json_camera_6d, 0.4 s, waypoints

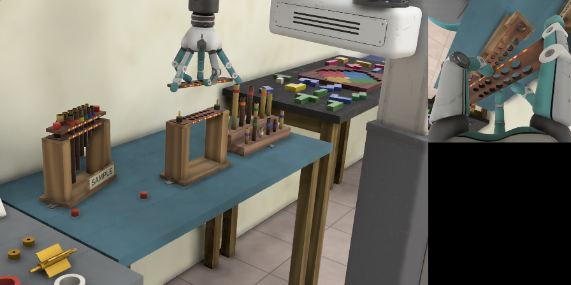R -37 -156 1493, -5 94 34, -59 -31 74, 45, tips 0 -31 132, 102 -33 138, 18 24 133, -18 24 133, -102 -34 138. Base. Camera 1223, 5 -94 -34
{"arm": {"position": [-0.037, -0.156, 1.493], "rotation": [-0.802, 0.163, -0.575, -0.595, -0.307, 0.743], "gripper": 0.045, "thumb": [0.000, -0.031, 0.132], "index": [0.102, -0.033, 0.138], "middle": [0.018, 0.024, 0.133], "ring": [-0.018, 0.024, 0.133], "little": [-0.102, -0.034, 0.138]}, "base": [0.000, 0.000, 0.000]}

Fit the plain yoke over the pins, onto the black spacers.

{"arm": {"position": [-0.039, -0.112, 1.489], "rotation": [-0.610, 0.243, -0.754, -0.791, -0.247, 0.560], "gripper": 0.042, "thumb": [0.000, -0.029, 0.131], "index": [0.102, -0.033, 0.138], "middle": [0.019, 0.023, 0.132], "ring": [-0.017, 0.023, 0.132], "little": [-0.105, -0.034, 0.136]}, "base": [0.000, 0.000, 0.000]}
